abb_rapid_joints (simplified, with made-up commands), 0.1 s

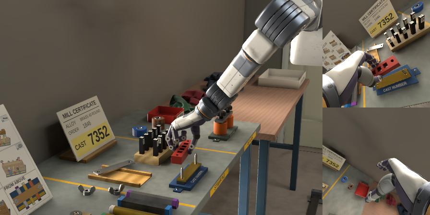R joints 119 11 -89 70 -97 87 -121, 625 9 1422, 0 0 -100, 100 0 0, 96, tips 15 -12 123, 21 106 124, 4 106 125, -13 107 122, -28 104 102. L joints 4 93 -55 122 -3 -33 99, 383 419 951, 8 0 -100, -99 -10 -8, 26, tips 16 -26 124, 24 -67 125, 7 -67 125, -10 -42 56, -22 -42 51. Torso joints 858. Camera -110 1696 1460, 39 -88 -27, -91 -40 0
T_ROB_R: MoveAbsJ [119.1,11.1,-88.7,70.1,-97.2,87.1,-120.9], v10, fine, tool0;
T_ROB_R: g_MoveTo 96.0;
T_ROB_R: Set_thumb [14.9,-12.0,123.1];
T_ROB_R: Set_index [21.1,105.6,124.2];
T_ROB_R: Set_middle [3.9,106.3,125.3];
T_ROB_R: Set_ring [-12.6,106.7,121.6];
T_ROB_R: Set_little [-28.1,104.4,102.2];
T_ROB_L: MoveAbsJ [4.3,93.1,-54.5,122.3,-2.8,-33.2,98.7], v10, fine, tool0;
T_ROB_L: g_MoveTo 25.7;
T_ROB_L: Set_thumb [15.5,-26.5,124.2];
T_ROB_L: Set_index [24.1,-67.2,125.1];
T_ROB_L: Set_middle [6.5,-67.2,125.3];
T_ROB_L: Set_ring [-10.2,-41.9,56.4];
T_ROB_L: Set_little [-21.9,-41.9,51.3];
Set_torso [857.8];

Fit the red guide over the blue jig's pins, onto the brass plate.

T_ROB_R: MoveAbsJ [119.1,11.2,-88.7,70.3,-97.2,87.1,-120.8], v10, fine, tool0;
T_ROB_L: MoveAbsJ [3.4,94.6,-57.1,123.9,-11.3,-31.3,102.9], v150, fine, tool0;
T_ROB_L: g_MoveTo 10.9;
T_ROB_L: Set_thumb [19.6,-63.6,108.2];
T_ROB_L: Set_index [21.7,-48.9,118.2];
T_ROB_L: Set_middle [5.1,-47.9,116.2];
T_ROB_L: Set_ring [-10.1,-42.4,55.9];
T_ROB_L: Set_little [-21.6,-42.3,50.8];
